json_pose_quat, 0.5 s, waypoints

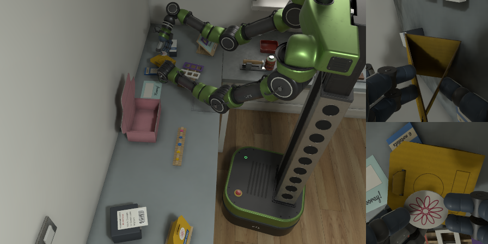R 727 -244 119, 8 19 -98, -19 -96 -21, 31, tips 0 -24 129, 12 24 130, -12 24 131. L 695 -200 64, 23 -91 -35, 22 40 -89, 21, tips 0 21 145, 12 -20 146, -12 -15 146. Base. Camera 193 1130 1300, 19 -61 -77, -96 -29 -1
{"right": {"position": [0.727, -0.244, 0.119], "rotation": [0.102, -0.990, 0.097, -0.032], "gripper": 0.031, "thumb": [0.000, -0.024, 0.129], "index": [0.012, 0.024, 0.130], "middle": [-0.012, 0.024, 0.131]}, "left": {"position": [0.695, -0.200, 0.064], "rotation": [0.158, 0.027, 0.822, -0.546], "gripper": 0.021, "thumb": [0.000, 0.021, 0.145], "index": [0.012, -0.020, 0.146], "middle": [-0.012, -0.015, 0.146]}, "base": [0.000, 0.000, 0.000]}

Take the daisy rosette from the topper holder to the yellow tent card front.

{"right": {"position": [0.735, -0.239, 0.072], "rotation": [0.078, -0.989, 0.117, -0.038], "gripper": 0.016, "thumb": [0.000, -0.021, 0.128], "index": [0.012, 0.020, 0.129], "middle": [-0.012, 0.022, 0.130]}, "left": {"rotation": [0.158, 0.027, 0.823, -0.545], "gripper": 0.006, "thumb": [0.000, 0.010, 0.142], "index": [0.012, -0.009, 0.142], "middle": [-0.012, -0.006, 0.143]}}
